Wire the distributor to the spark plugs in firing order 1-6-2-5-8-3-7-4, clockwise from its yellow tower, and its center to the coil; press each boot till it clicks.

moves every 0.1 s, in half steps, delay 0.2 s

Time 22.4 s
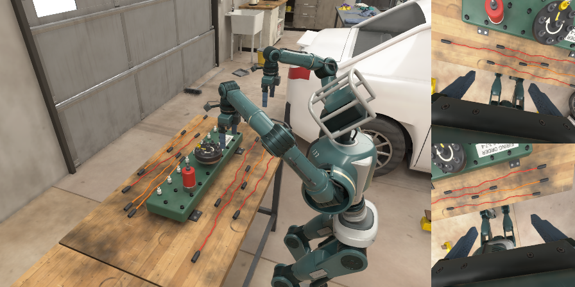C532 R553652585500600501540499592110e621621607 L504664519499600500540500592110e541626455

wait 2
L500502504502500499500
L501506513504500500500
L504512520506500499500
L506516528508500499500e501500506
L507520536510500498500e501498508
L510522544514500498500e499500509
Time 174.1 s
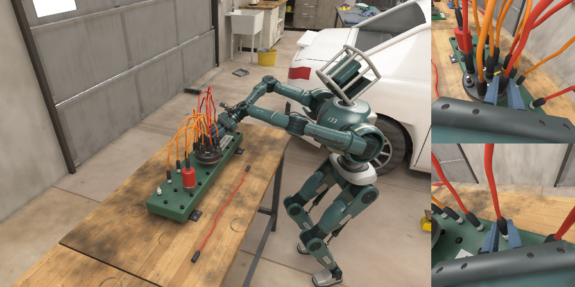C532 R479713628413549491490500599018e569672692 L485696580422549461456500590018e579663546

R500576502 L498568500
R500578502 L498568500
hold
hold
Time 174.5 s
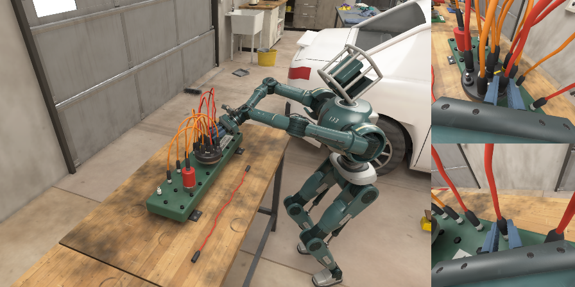C532 R479715628410543491490500599018e569676693 L485698580419544461456498590018e578666546

R500544502e499492496 L498538500
R500522502e501480496 L498518500
R500510502 L498508500
R500504502502500490510 L500502500502500490510
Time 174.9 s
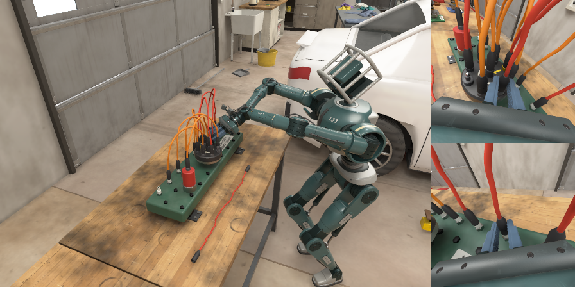C532 R479715628411545491490500599018e569676693 L485698580420546461456499590018e578666546

L500500500501500494509
hold
hold
R504498499 L504500501500500500500
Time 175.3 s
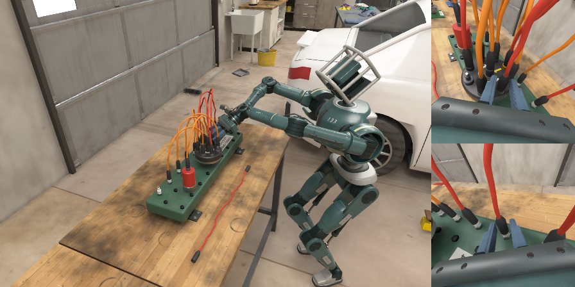C532 R479716628414549491490500599028e569673692 L485698580422550462456500590027e578665546

R516492501 L515494507
R532486502 L528486511
R553482501502498498500 L544480514498502498500e508468487
R566484493505496495500 L553482511497506493500
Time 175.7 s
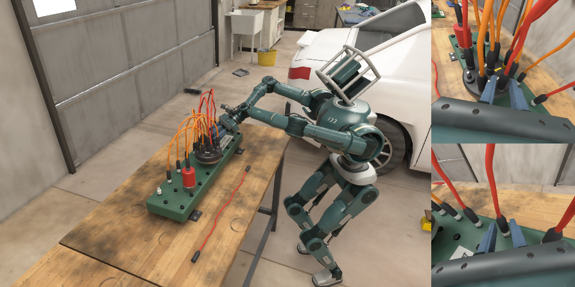C532 R481715628414550491490500599028e570673693 L487697581422550462456500590027e578664546

R575496479512490490500e512480510 L553494497492512486500
R578512461519484485500e501474492 L549508474490520478500
R576524448526478478500 L549524442485528469500
R571530443531476475500 L552534414482532462500
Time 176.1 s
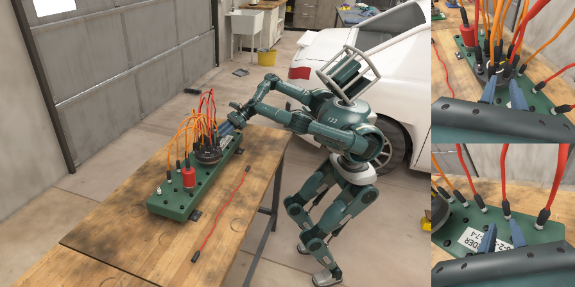C532 R495712626417554490485495599028e573670697 L497695582423554465462506592027e580658540

R562526448533474475500 L555536396482532462500e529488381
R552522456530474477500 L558534388482530464500e539490385
R545516463529474477500 L561534387482528464500e546496390
R541516463529472477500 L561534387480528462500e549506397
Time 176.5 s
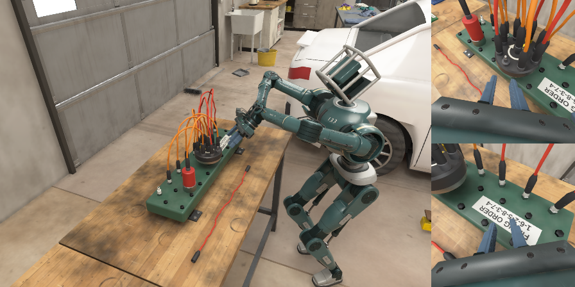C532 R509718615429570490466478591028e571664691 L508701564432568474487524596027e584654518

R539518462530472477500 L561534385480530462500e553508406
R539518462530472477508 L563534385480530462509e558510413
R541516465531472475500 L563534385480530462500e561514419
R538514466530472477500 L563532387480530462500e559516431
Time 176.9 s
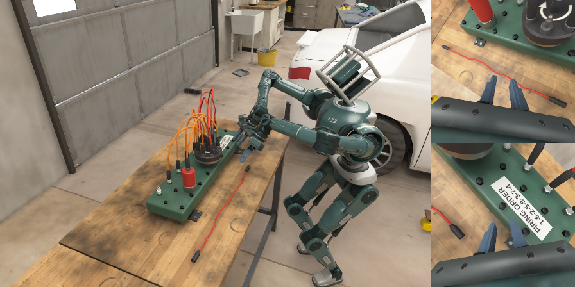C532 R518721607443582494444467576029e567659682 L521708540446580476516538591027e595655496

R538514466530472477500 L563530385482528462500e562514438
R540514468530472477500 L563530385482528462500
R540514468530474477500 L563530385482528464500
R540514468530474477500 L561530385482530464500
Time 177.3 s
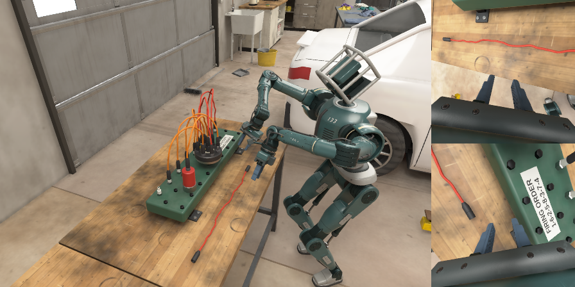C532 R526724600459591504425464555036e564656670 L534714516463589474544541580036e608657481

R540514467529474477500 L561528385482530464500
R543514465528472479500 L561528385482530464500e557516467
R543514463528472479500 L563526385482528464500
R543514463530474479500 L563526385482528466500
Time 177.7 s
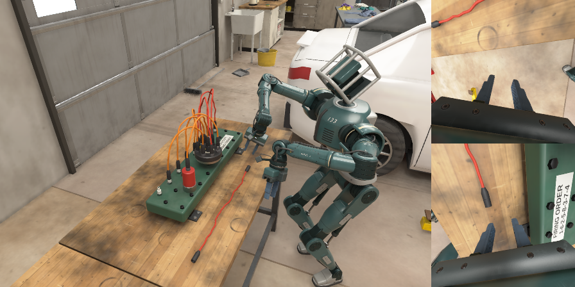C532 R534727593473595517411468531036e562657657 L547720492481593468570536562036e620663471

R545514461530474477500 L565528386482530466500
R546514459530474477500e509514412 L567526386482530466500
R546512459530476479500 L567524388481530468500
R543512461530476479500 L564524389483530471500
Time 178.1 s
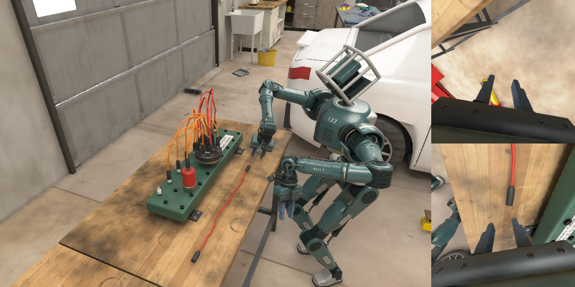C532 R544730585483593534402480507036e561659640 L561726468496591459588523542036e632668465

R539510464528478481500 L558524403484526473500
R532508471523480484500 L549520419488522476500e538534491
R524506480516486489500 L535512441491516482500e525528494
R515504486511492494500 L523508461494510489500
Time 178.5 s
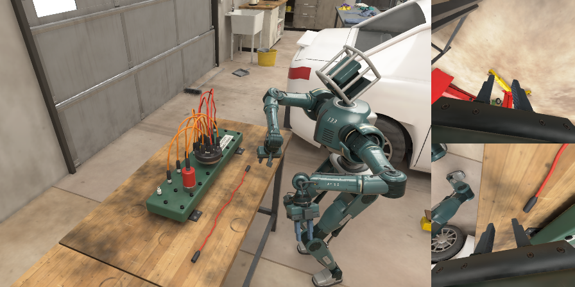C532 R552732577489586550401495488036e564664623 L574731446505585448597507522036e643675461

R507502493505496497500 L509504481
L503502494498502500500
hold
hold
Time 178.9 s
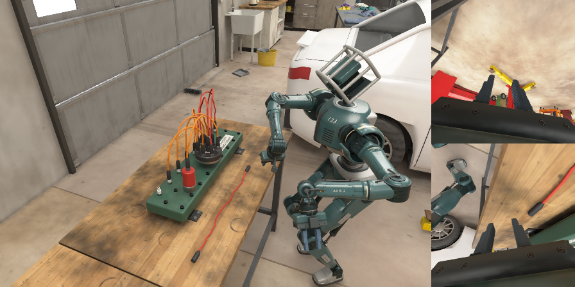C532 R555733575490583556402501482036e567667615 L578733439508583445599500515036e648679461

hold
B501502497
B502506491
L498500500 B504512484
B506517478
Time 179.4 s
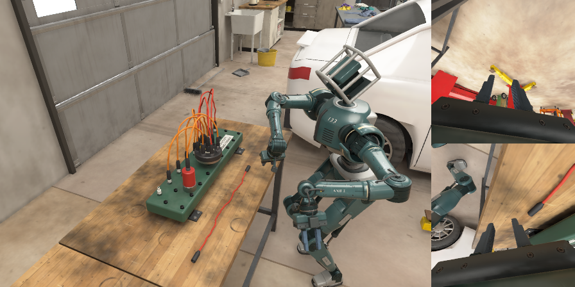C532 R555733575490583555402500482036e567666616 L578733439508583445599501515036e648679460

B508521472
B510525467
B511528462
B513531458
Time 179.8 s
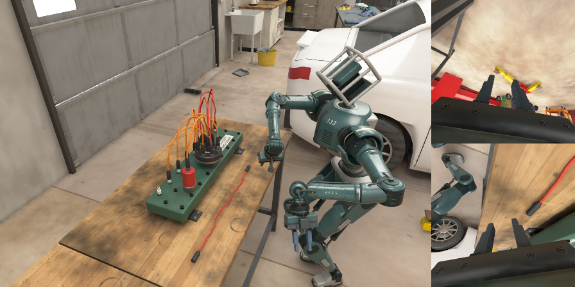C532 R553733574494583556401500488036e567666614 L567733437504583444600501509036e638679454

B514534454
B515536451
B515537449
B515538449
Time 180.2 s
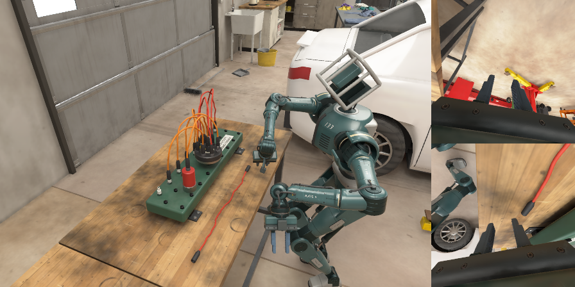C532 R547733573500583556400500500036e566666611 L545733436498583444600501497036e618679444

B515538448
B515538449
B515537450
B514535453
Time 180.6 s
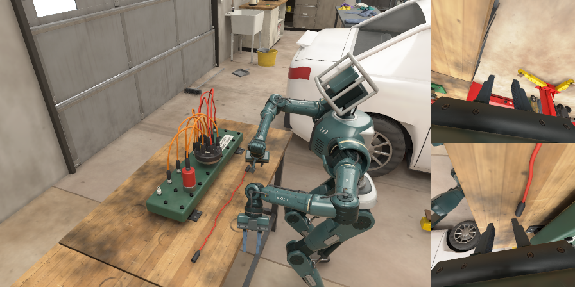C532 R541733573509583555401500515036e566666608 L519733437489583445598501482036e592679435

B513532456
B512530460
B511527464
B509523469
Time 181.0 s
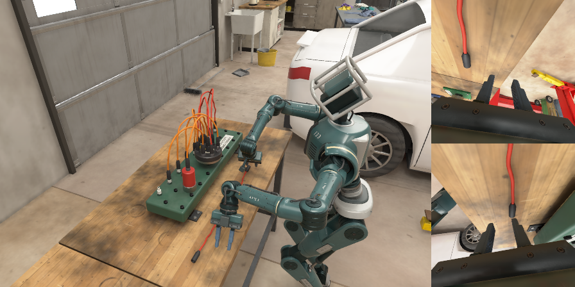C532 R535733574517583554404500529036e564666605 L494733442482583447595501468036e566679430

B507518475
B505513482
B503509488
hold
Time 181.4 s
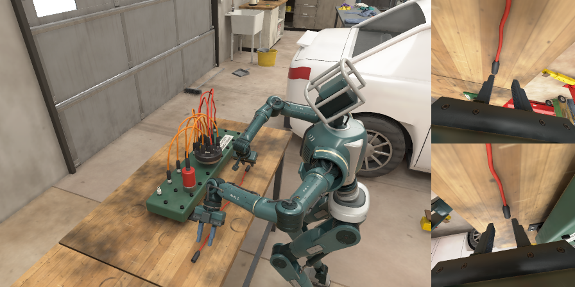C532 R531733575522583552407500538036e563666603 L478733448477583449592501460036e548679429

R500500500
hold
hold
hold
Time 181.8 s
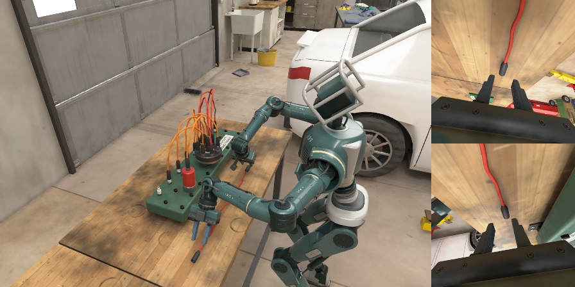C532 R530733575523583552408500540036e563667602 L474733449476583450591501458036e544679428

R501510506496500502500 L497510493504498498500
R501522517493500503500 L492522486507498497500
R501536528491500504500 L486538478508496494500
R503546531491500504500 L484546474508496494500
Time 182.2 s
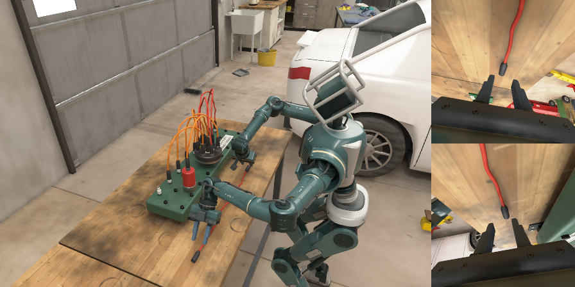C532 R530733575522583551408500539036e563667603 L474733449476583450591501458036e545679428

R505548526 L488548477
R505542517 L494542485
R504532509 L496532491
R502522506 L496522495
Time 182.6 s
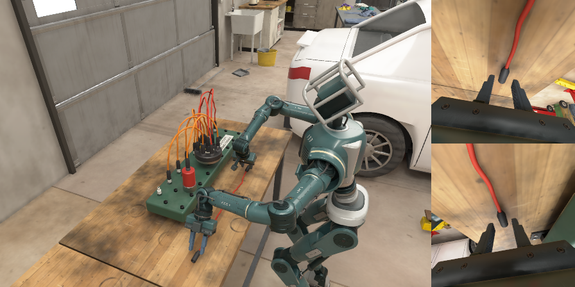C532 R531742581520586546408500539036e563670611 L471742444480587454592500460036e544680429

hold
L500504500
hold
R500502500500500500464 L502502499500500500464
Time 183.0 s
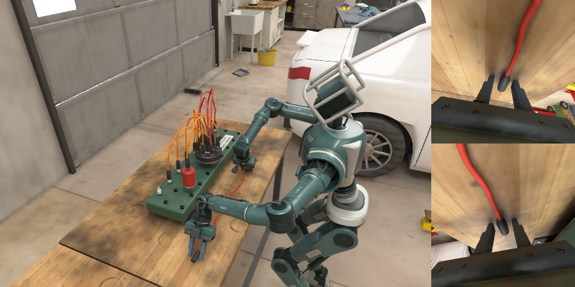C532 R531747582520586546408500539036e563673612 L471747443480587454592500460036e543681429

hold
hold
R502502499500500500500
hold
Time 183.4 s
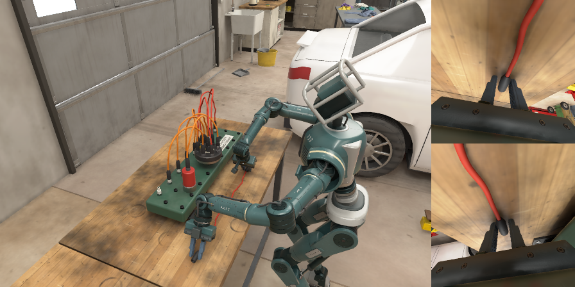C532 R531747582520587546408500539019e563673612 L470747443479586454592501460021e544681429

hold
R499492498498500501500 L500494500504500498500
R499478498494500502500e507480510 L501480502507500497500
R498458494489500505500e510470518 L501456506511500495500
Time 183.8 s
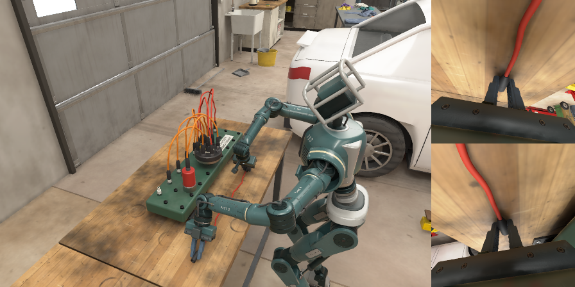C532 R531747582520587546408500539018e563673612 L471747443480587454592500460018e544681429

R494438487483500507500e516462526 L504436514515500494500
R493434483482500508500e515466524 L507434517517500493500
R493446483485500505500e513470516 L507448517515500494500
R495466489490500502500e508482508 L505468511508500494500
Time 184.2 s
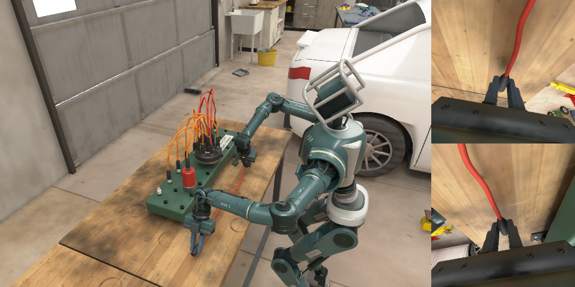C532 R530737581516591538408499539018e565667616 L471737444483591462592500460018e545680428

R498486494 L502486506
L501496502502500499500
hold
hold
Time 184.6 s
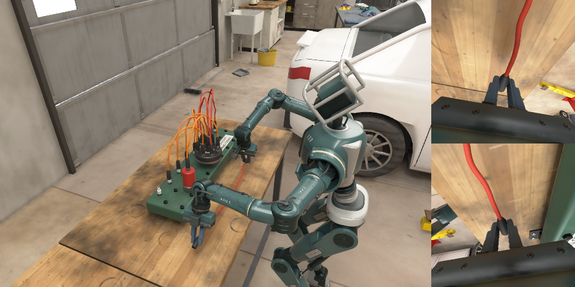C532 R530731579514593533408500539018e567663618 L472731446486593467592500460018e546679428

hold
R497490499496504506500 L492494508506496499500
R496478495490510513500 L480488515515492500500
R494460492484516522500 L464474529526484500500
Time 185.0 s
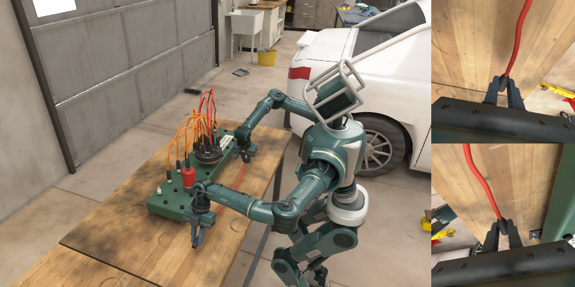C532 R530731579514593533408500539018e567663618 L472731446486594468592500460018e546679427

R493446490478520529500 L452466540536478502500
R491434489472524536500 L445458548545476502500
R487430486471526539500 L446456547547476503500
R483430481470526541500e541466543 L453454547548474505500
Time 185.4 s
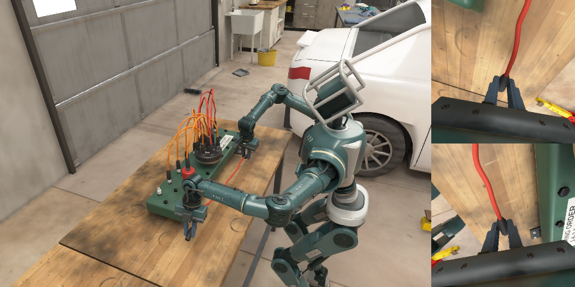C532 R528722577500598520414490551018e571659624 L464726453489598487596508473018e541676431

R478432475472524541500e538466532 L461456550550474509500
R468432466472524541500 L465458561550476511500
R460436458472524541500 L467458573550476511500
R450440456472526541500 L465460585550474509500
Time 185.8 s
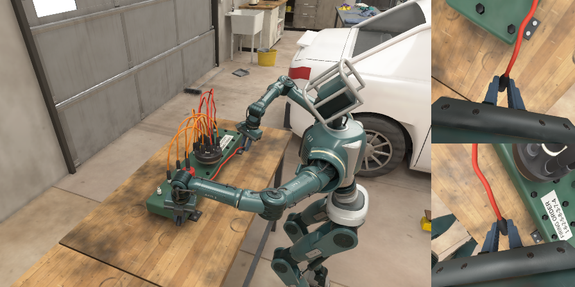C532 R524708572472596501430479568018e579652634 L455716463483597520598518495018e536674436

R446444460472528541500 L463462595549472507500
R444448468469530540500 L458464599547472503500
R447454477468530538500 L451466598547472503500
R448460486469530535500 L444472596546470502500
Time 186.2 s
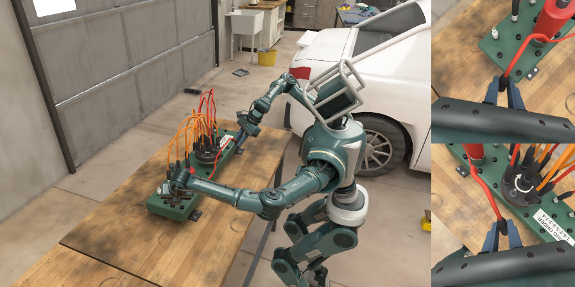C532 R514695564445583491452477585018e582648634 L447708481471583548596521521018e535675437

R450464491469530535500 L441476595545470502500e474502531
R444468502471528532500e496502495 L442478587542472501500
R440474513473526527500 L445478574538476501500
R446488517478522520500 L456494554530482500500
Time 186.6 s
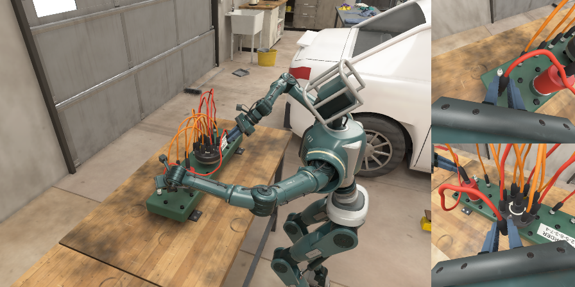C532 R503687561423563489476488596018e581648633 L436702501459564565588511546018e530676443

R458508514484516513500 L467512539522488499500
R475522509491508508500 L482524519511492500500
R491528504 L493526509
R501520502 L500518500
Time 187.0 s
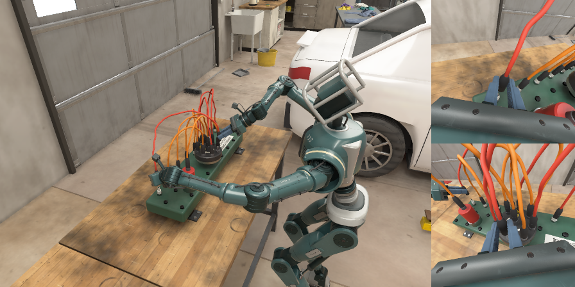C532 R493685564414551492491500600018e579651632 L427702512451551571582500557018e526678449

hold
R500500500500502500500
L500500500
hold
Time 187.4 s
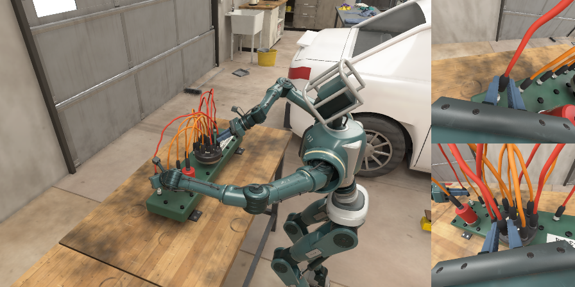C532 R493689564414550492491500600018e578654633 L427705513450550571582500558018e525680450

hold
hold
hold
hold
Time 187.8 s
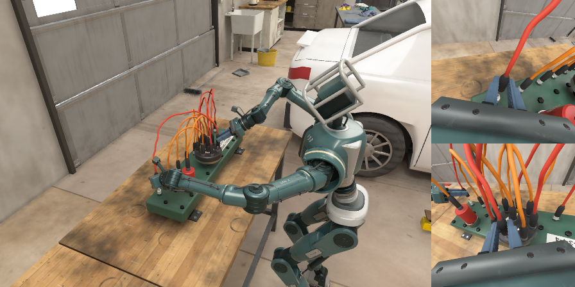C532 R492689564414550493492501600018e578654632 L427705513450551571582500558018e525680450

hold
hold
hold
hold
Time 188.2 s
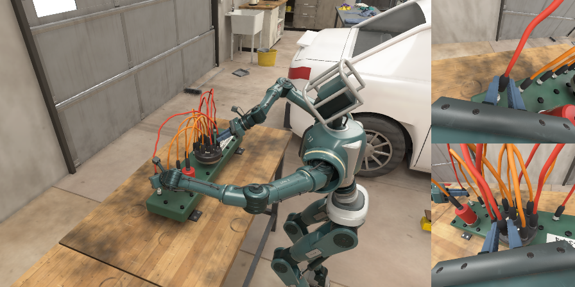C532 R492689564414550493492501600018e578654632 L427705513450551571582500557018e525680450

R498508501 L502508495
R496516502 L502516490
R496518502 L502520490
R498514501 L502516495
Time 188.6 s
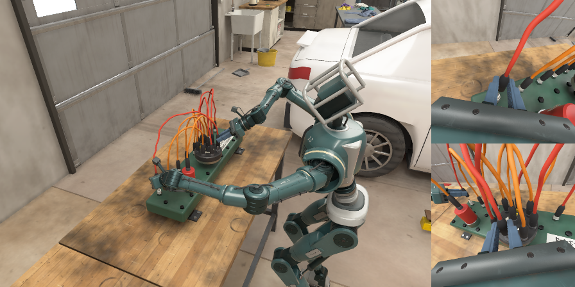C532 R492690564414550493492500600018e577654632 L427706512450551570582500558018e525680449

R500508500
R500504500
hold
hold
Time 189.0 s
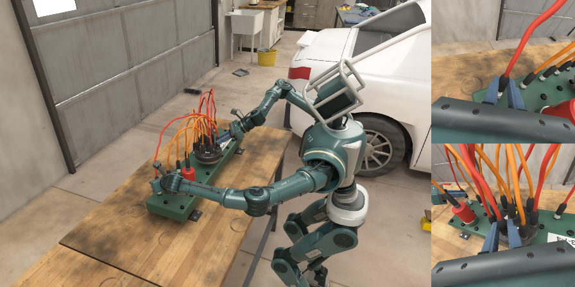C532 R492692564414550493492501600018e577656633 L427709511450551571582500557018e526682448

R498502501 L500502500
R498504501 L498506501
R500510500e499498498 L498512501
R499516498 L500516500
R499520498 L502520499
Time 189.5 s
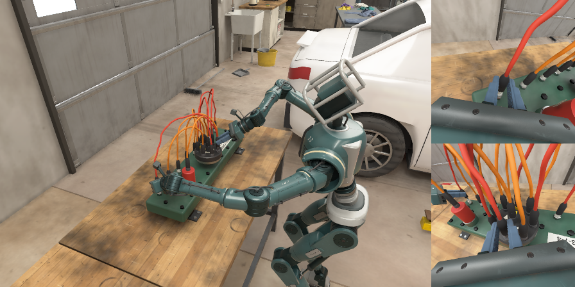C532 R492693565414550493492501600018e577656633 L427710511450551571582500558018e526682448

R500526500 L500528500
R501536502 L500542500
R498552501 L498564501499500498500
R498560501 L498568501
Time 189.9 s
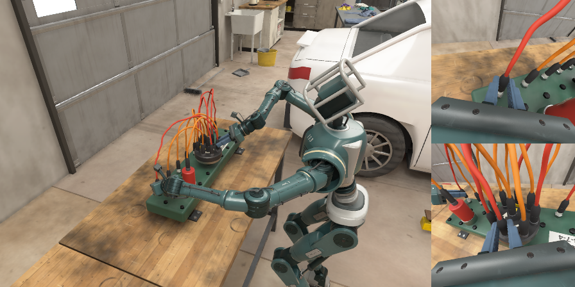C532 R492696564413549493492500600018e576657632 L427713511450550571582501558018e526684448

R497566499 L496578502
R497566499e494514496 L497578503
hold
hold
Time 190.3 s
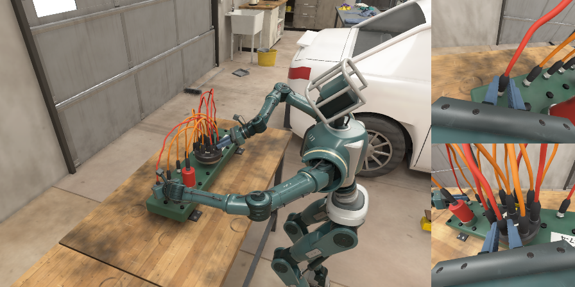C532 R492698564410544492492501600018e575661633 L427715511447545572581501559018e526687448

hold
hold
R498538501 L496544502
R498518501 L496522502e493482505
R498510501 L498510501
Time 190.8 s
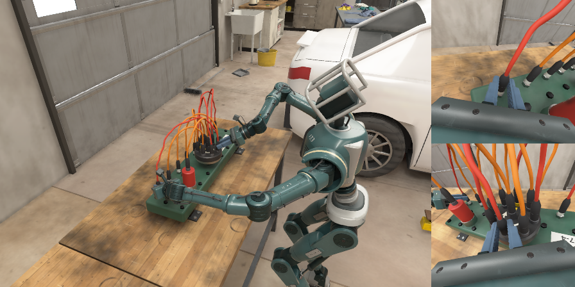C532 R492698564410544492492501600018e575661633 L427715511447544572581501559018e526688448

R500504500500500491510 L498504501495502493510
R500502500502500495509 L498502501497500497509
L498498501497500499500
hold
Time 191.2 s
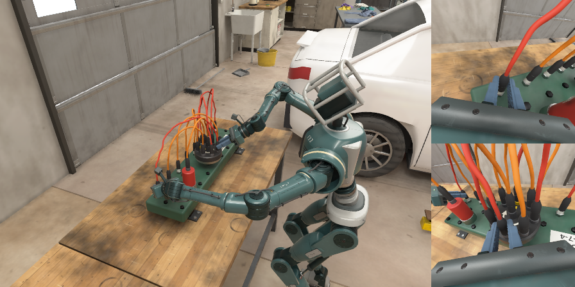C532 R492698564413549492492501600018e576659633 L427716511450549571582500557022e526685448

R503500501 L501500497
R516494502 L510494487
R533486505 L521486473
R558480512501496497500e530474528 L536476462499502498500
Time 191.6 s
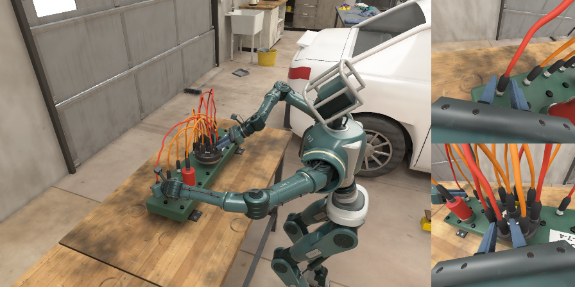C532 R492699564414550493491500600027e576658633 L427715511450550571582500557027e526685448

R572482521504492494500e544470540 L547474462496508495500
R573496538510484487500e556476554 L552480479491516493500
R567516554515474478500e565488563 L555494502484522489500
R573528573518466472500e583494575 L564498516481528486500
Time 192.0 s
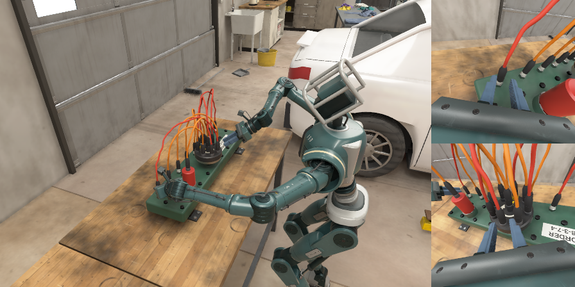C532 R502695567415552491489499599027e581654638 L434711504452551571583500556027e531683441

R585530585521462469533 L577496517480534485533
R593528593522462466500 L593494512478536485500
R594526594522462466500 L601496506478536485500
R594526596522460466500 L608498503482532488500
